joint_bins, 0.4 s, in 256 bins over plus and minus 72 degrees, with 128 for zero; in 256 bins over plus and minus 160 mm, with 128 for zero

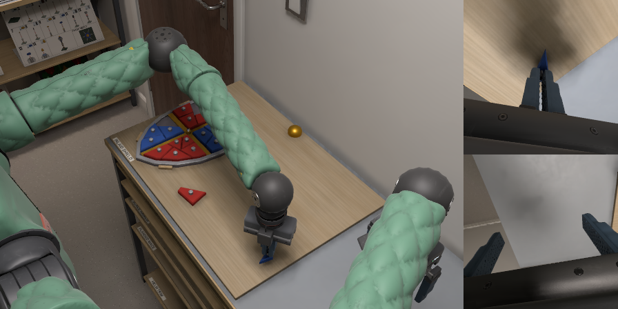R joints -7 115 14 108 114 -87 22, 622 -582 272, 0 0 -100, 0 100 0, 110. L joints 99 0 -98 100 -83 81 132, 571 -296 55, 0 0 -100, 54 -84 0, 5. Torso joints 517. Base. Camera 82 -834 1084, 42 58 -70, 81 -59 -1

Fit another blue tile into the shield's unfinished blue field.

128 128 128 128 128 128 128 255 130 139 131 137 129 131 108 0 128 128 128 128
